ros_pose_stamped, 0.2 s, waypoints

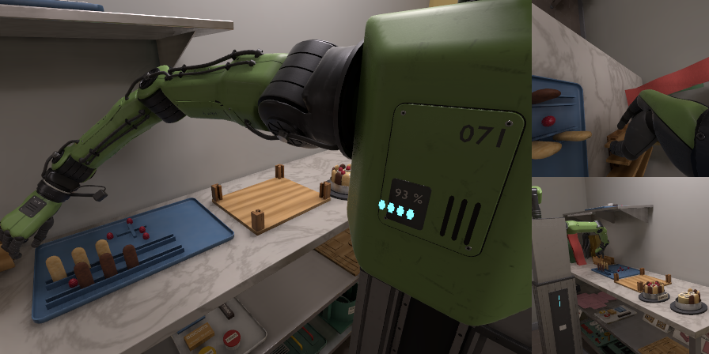R 400 -708 943, 28 -46 -84, 85 53 0, 13, tips 15 27 124, 16 67 125, 6 44 75, -10 40 66. Base. Camera 352 47 1323, -63 -67 -39, -72 70 -3
pose: {position: {x: 0.3999, y: -0.7085, z: 0.9431}, orientation: {x: 0.467, y: 0.839, z: -0.138, w: 0.243}}
gripper: {position: 0.0131}
thumb: {thumb_x: 0.0152, thumb_y: 0.0271, thumb_z: 0.1241}
index: {index_x: 0.0156, index_y: 0.0667, index_z: 0.1252}
middle: {middle_x: 0.0061, middle_y: 0.0437, middle_z: 0.0745}
ring: {ring_x: -0.0101, ring_y: 0.0403, ring_z: 0.0660}
base: {forward: 0.0000, left: 0.0000, turn_left: 0.000}

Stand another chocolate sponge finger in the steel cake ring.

pose: {position: {x: 0.3859, y: -0.6894, z: 0.9417}, orientation: {x: 0.365, y: 0.889, z: -0.111, w: 0.254}}
gripper: {position: 0.0134}
thumb: {thumb_x: 0.0153, thumb_y: 0.0268, thumb_z: 0.1242}
index: {index_x: 0.0155, index_y: 0.0670, index_z: 0.1252}
middle: {middle_x: 0.0066, middle_y: 0.0435, middle_z: 0.0740}
ring: {ring_x: -0.0100, ring_y: 0.0404, ring_z: 0.0655}
